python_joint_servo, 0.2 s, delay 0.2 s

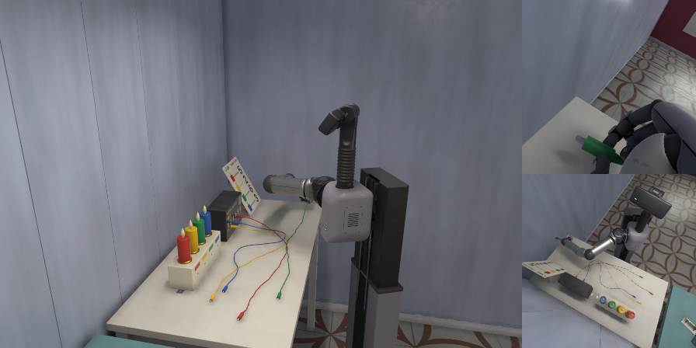R joints 82 45 -71 80 54 -52 105, -19 -663 35, -16 -40 -90, -91 41 -2, 2, tips 15 28 90, 16 48 92, 6 37 56, -9 34 51. Torso joints 776. Base. Camera 625 1319 881, -18 -93 -31, -98 19 -1
arm.servo_j([1.425, 0.778, -1.241, 1.401, 0.946, -0.899, 1.833])
arm.gripper.move(0.002)
arm.move_thumb(0.015, 0.028, 0.090)
arm.move_index(0.016, 0.048, 0.092)
arm.move_middle(0.006, 0.037, 0.056)
arm.move_ring(-0.009, 0.034, 0.051)
torso.move(0.776)
base.move(0.000, 0.000, 0.000)

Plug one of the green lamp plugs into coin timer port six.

arm.servo_j([1.733, 0.580, -1.294, 1.648, 1.065, -0.631, 1.311])
arm.gripper.move(0.000)
arm.move_thumb(0.016, 0.034, 0.087)
arm.move_index(0.017, 0.041, 0.088)
arm.move_middle(0.006, 0.038, 0.053)
arm.move_ring(-0.009, 0.035, 0.048)
torso.move(0.775)
